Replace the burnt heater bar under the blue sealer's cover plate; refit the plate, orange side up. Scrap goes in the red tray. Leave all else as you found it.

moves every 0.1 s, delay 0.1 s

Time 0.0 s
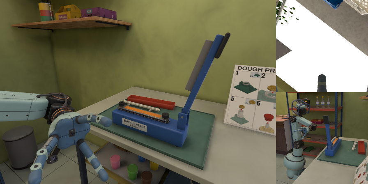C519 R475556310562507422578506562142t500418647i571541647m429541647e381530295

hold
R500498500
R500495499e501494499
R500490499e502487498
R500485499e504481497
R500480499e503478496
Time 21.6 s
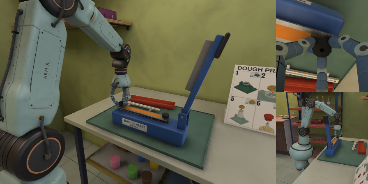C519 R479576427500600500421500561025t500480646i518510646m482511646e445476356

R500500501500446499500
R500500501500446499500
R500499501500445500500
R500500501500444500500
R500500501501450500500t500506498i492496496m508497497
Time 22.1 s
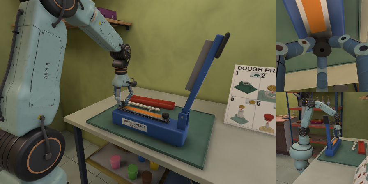C519 R480576427500600500407500463025t500480646i518510646m482511646e445476356

R499499500501469500500t500502499i497498499m503499499
R499500500500489500500t500499500i501500500m499500500
Rt500497500i503501500m497501500
Rt500496500i504502500m496502500
hold
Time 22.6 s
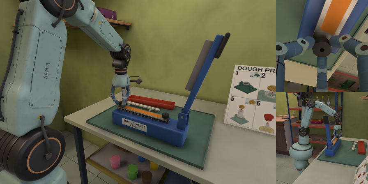C519 R480576427500600500435500424029t500478646i520511646m480511646e445475356

R500500500t500497500i502502500m499501500
Rt500498500m499501500
Rt500498500i501501500
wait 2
Rm499500500
hold
R500500500500503500500
R500499500500523500500
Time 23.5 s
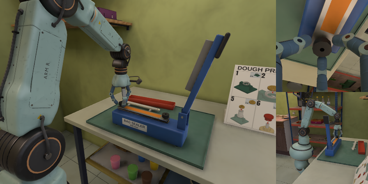C519 R479576427500600500435500424038t500473646i524513646m477513646e445475356

R500499500500544500500
R500499500500552500500
R500499500500554501500
R500499500500555501500
R500500500500554500500
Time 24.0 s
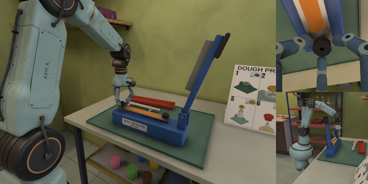C519 R479576427500600500401500489038t500473646i524513646m476513646e445475356

R500500500500554500500
R500500500500555500500
R500500500499555500500
R500500500500555501500
R500500500500555501500
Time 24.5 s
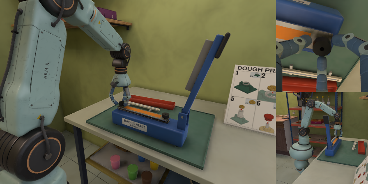C519 R479576427500600500439500579038t500473646i524513646m476513646e444475356

R500500500500554500500
R500500500500554500500
R500500500500554500500
R500500500500555500500
R500500500500554501500
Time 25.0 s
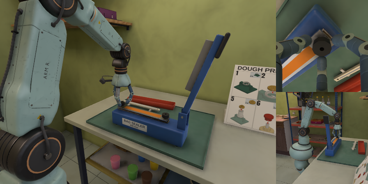C519 R479576427500600500538500593038t500473646i524513646m476513646e444475356

R500500500500554501500
R500500500500555500500
R500500500500555500500
R500500500500554500500
R500500500500554500500
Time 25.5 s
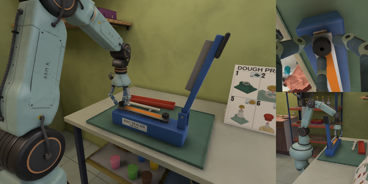C519 R479576427500600500599500515038t500473646i524513646m476513646e445475356

R500500500500553500500
R500500500500554500500
R500500500500555500500
R500500500500555500500
R500501500500555500500t500505500i496498500m504498500
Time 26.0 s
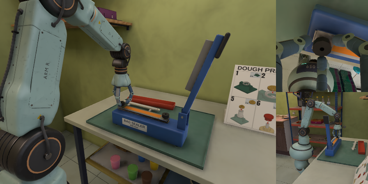C519 R479576427500600500564500423038t500473646i524513646m476513646e445475356

R500501500500554500500
R500501500500550500500t500505500i496498500
R500501500500532500500t500505500i496498500m504498500
Ri496498500
R500500500t500501499i498499499m501499499
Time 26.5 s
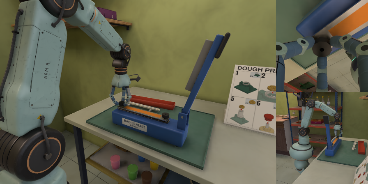C519 R480576427500600500480500402029t500478647i520511647m480512646e445475356

R500500500500500500500t500504498i494497497m505496497
Rt500508496i490494495m509493495
Rt500506497i493496496m507495497
R500500500500496500500i493496497
R500500500500477500500t500505498m506495497
R500499500500457500500
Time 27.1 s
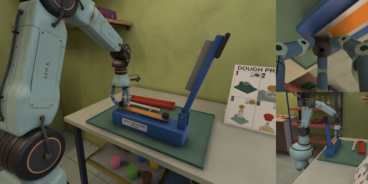C519 R480576427500600500486500401026t500479646i518511646m481511646e445475356

R500499500500447500500
R500500500500445500500t500507498i493495497m508496497
R500500500500445500500t500508497i492494496m509495496
R500499500500446500500t500509497i491493496m510494496
R500499500500445500500i491493495
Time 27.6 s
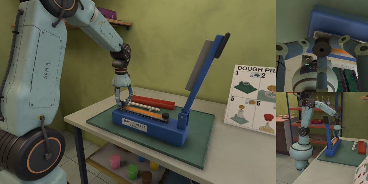C519 R480576427500600500575500434026t500480646i518511646m481511646e445476356

R500500500500445500500
R500500500500446500500
R500500500500445500500
R500500500500446500500
R500500500500446500500
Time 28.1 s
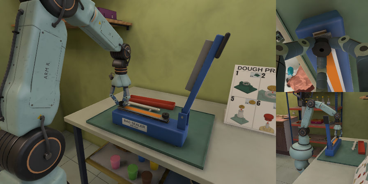C519 R480576427500600500595500530025t500480646i517511646m481510646e445476356

R500500500500445500500
R500500500500445500500i492492495m510495495
R500499500500444500500
R500499500500445500500
R500500500500446500500
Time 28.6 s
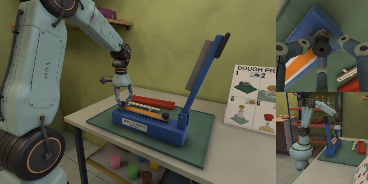C519 R479576427500600500523500597025t500479646i518510646m482511646e445476356

R500500500500445500500
R500500500501446500500
R500500500501446500500
R500499500500446500500
R500499500500445499500
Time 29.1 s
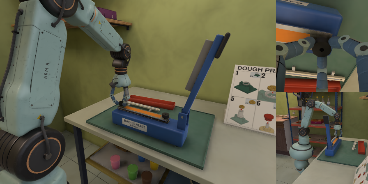C519 R479576427500600500428499569025t500479646i518510646m482511646e445475356

R500500500500445500500
R500500500500445500500
R500500500500445500500
R500499500500445500500
R500499500500446500500
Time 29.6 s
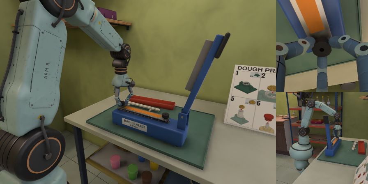C519 R479576427500600500404500473025t500480646i518510646m482511646e445475356

R500500500501449500500t500507497i494494497m506495497
R500500500501468500500t500502499i498498499m502498499
R500500500500489500500t500499500i501500500m499501500
Rt500497500i503501500m498502500
Rt500496500i504502500m497502500
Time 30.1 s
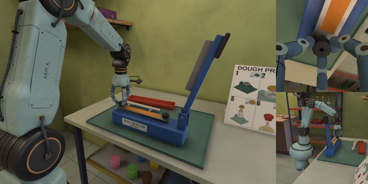C519 R479576427500600500436500424028t500478647i519511646m481512646e445475356

hold
Rt500497500
Rt500498500
Ri501501500m499500500
Rt500499500
Rm499500501
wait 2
R500499500500523500500
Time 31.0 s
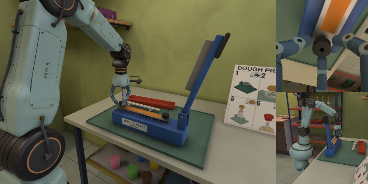C519 R479576427500600500435500424038t500473647i523513646m477513647e445475356

R500499500500546500500
R500499500500554500500
R500499500500555500500
R500499500500554500500
R500500500500555500500
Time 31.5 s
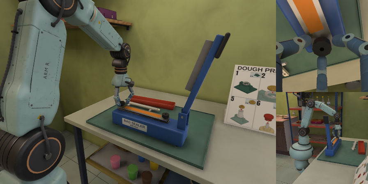C519 R479575427500600500400500499038t500473647i523513646m477513647e444475356

R500500500500555501500
R500500500500555501500
R500500500500555500500
R500500500500554500500
R500500500500555501500
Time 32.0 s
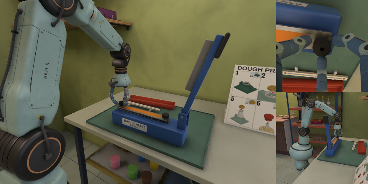C519 R479575427500600500448500585038t500473647i523513646m477513647e444475356

R500500500500555501500
R500500500500555500500
R500500500500555500500
R500500500500555501500
R500500500500555501500
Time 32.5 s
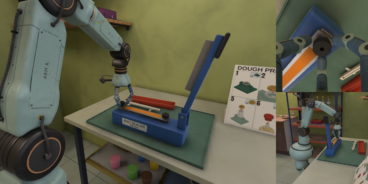C519 R479575427500600501547500588038t500473647i523513646m477513647e444475356

R500500500500554500500
R500500500499555500500
R500500500500554500500
R500500500500555500500
R500500500500555500500
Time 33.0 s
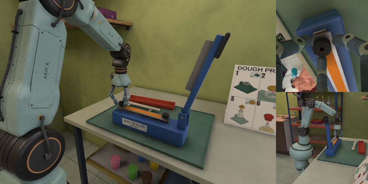C519 R479575427500600500600500505038t500473647i523513646m477513647e444475356

R500500500500555500500
R500500500500554500500
R500500500500554500500
R500500500500555500500
R500501500500554500500t500505500i497498500m505497500
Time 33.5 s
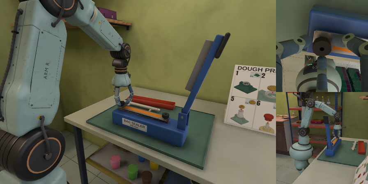C519 R480575427500600500555500417038t500473647i523513646m477513647e445475356

R500501500500555500500
R500501500500550500500t500505500i497498501m505497500
R500500500500532500500t500505500i496498501m504498500
R500500501500511500500t500501500i496498500m500499499
Rt500502499i498499499m503497498
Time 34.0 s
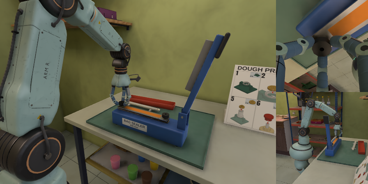C519 R479576427500600500479500402028t500478647i519511647m481512648e445475356

Rt500505497i494496496m508494496
Rt500507497i493496496m510493496
Rm509493496
R501500500500497500500
R501500500500479500500
R500500500500461500500i493496497
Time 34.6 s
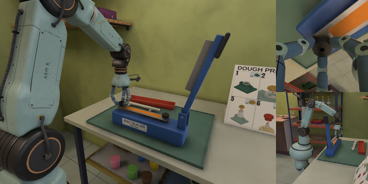C519 R479576427500600500484500401026t500479646i518511646m482511647e445476356

R500500500500452500500t500507497i492494496m511493495
R500499500500450500500t500508497m512493494
R500499500501450500500t500509497i491493496m513493494
R500500500501451500500
R501500500500450500500
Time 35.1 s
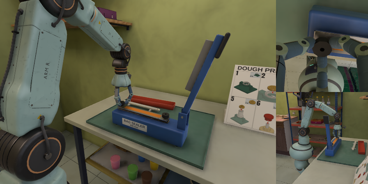C519 R479576427500600500568500427026t500479646i518511646m482511647e445475356

R501500501500451500500
R500500501500451500500
R500500500500451500500
R500500501500451500500
R500500501500450500500
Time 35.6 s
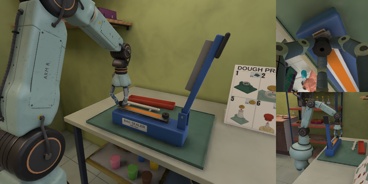C519 R480576427500600500599500511025t500479646i518511646m482511647e445475356

R500500500501450500500
R500500500501451500500
R500500500500451499500
R500500501500451499500
R499500501500450500500
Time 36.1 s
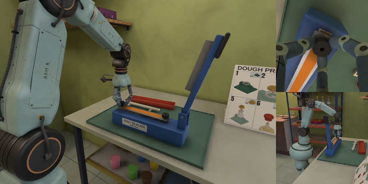C519 R480576427500600500550500586025t500479646i518511646m482511647e445475356

R500500500500450500500
R500500500500450500500
R500500500500454500500
R500499500500471500500
R500498500
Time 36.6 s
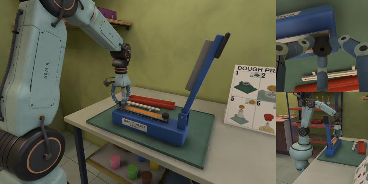C519 R480576427500600500466500594025t500479647i518510646m483511646e445475356

Rt500508496i492495496m510494495
R500499500t500506497i494496497m508495496
hold
hold
R501494501i493497497
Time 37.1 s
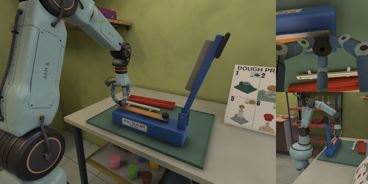C519 R480575427500600500462500593026t500479646i519510646m483511646e445475356

R503489503500502500500
R510492509500509500500
R517497515500515500500
R520499518500518500500i492495496m507498498
R521499519500519500500
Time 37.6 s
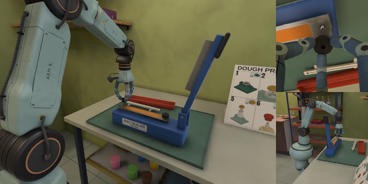C519 R485572432500600500477500597025t500480646i520512647m484509646e446477359

R521499519500518500500
R520499519500518500500
R519501517500519500500
R517503515500518499500i491494496m507500497
R515506514500518499500
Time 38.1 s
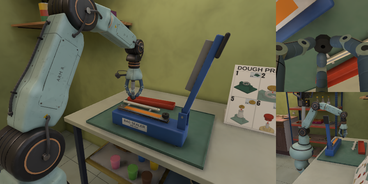C519 R495572442499600500513500599025t500480646i520511646m484509646e454482369

R512510512501519500500
R510514509501519500500
R508518506500518500500
R505521504500518500500
R503524503500518500500
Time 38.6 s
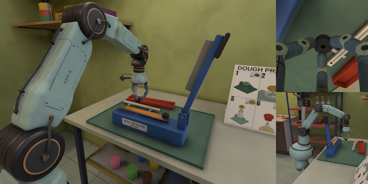C519 R501579448499600500547500588025t500480646i520511646m484509646e459488376

R501526502500518499500
R500526500500518499500
R499523500501517500500i491493496m507501498
R500519500501515500500
R500516500500510500500
